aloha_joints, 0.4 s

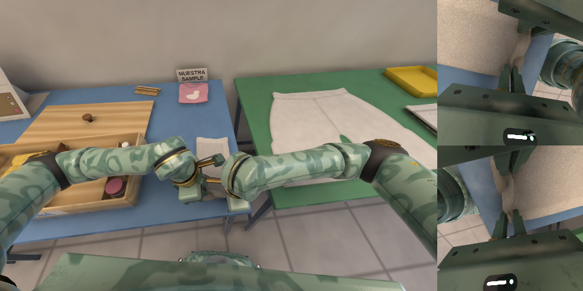R joints 74 20 -92 128 91 -116 44, 332 -19 16, 16 8 -98, 97 18 17, 14. L joints 61 34 -76 133 -160 112 154, 332 66 22, 4 -21 -98, -98 -17 0, 5. Torso joints 262. Base. Head 4 54. Camera 171 5 487, 59 4 -81, 7 -100 0
[1.063, 0.593, -1.323, 2.319, -2.797, 1.963, 2.679, 0.05, 1.294, 0.340, -1.612, 2.227, 1.596, -2.023, 0.770, 0.13, 0.262, 0.000, 0.000, 0.000, 0.069, 0.941]

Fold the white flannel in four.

[1.063, 0.593, -1.323, 2.316, -2.796, 1.961, 2.677, 0.07, 1.282, 0.347, -1.610, 2.221, 1.565, -2.013, 0.750, 0.03, 0.261, 0.000, 0.000, 0.000, 0.067, 0.941]
